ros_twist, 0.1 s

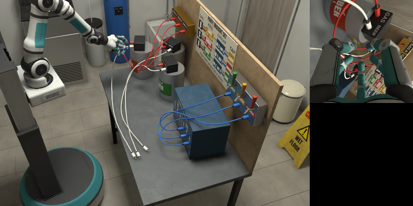R 640 94 307, 82 -1 -58, 47 -58 67, 42, tips 0 -29 147, 28 -9 147, 17 24 147, -17 23 147, -28 -9 146. Base. Camera -143 -1522 1452, 39 62 -68, 85 -53 0

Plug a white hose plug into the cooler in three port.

twist: {linear: {x: -0.077, y: -0.038, z: -0.095}, angular: {x: -1.03, y: 0.31, z: 0.98}}
gripper: {position: 0.043}
thumb: {thumb_x: 0.000, thumb_y: 0.000, thumb_z: 0.000}
index: {index_x: 0.000, index_y: 0.000, index_z: 0.000}
middle: {middle_x: 0.000, middle_y: 0.000, middle_z: 0.000}
ring: {ring_x: 0.000, ring_y: 0.000, ring_z: 0.000}
little: {little_x: 0.000, little_y: 0.000, little_z: 0.000}
cmd_vel: {linear: {x: 0.000, y: 0.000}, angular: {z: 0.00}}
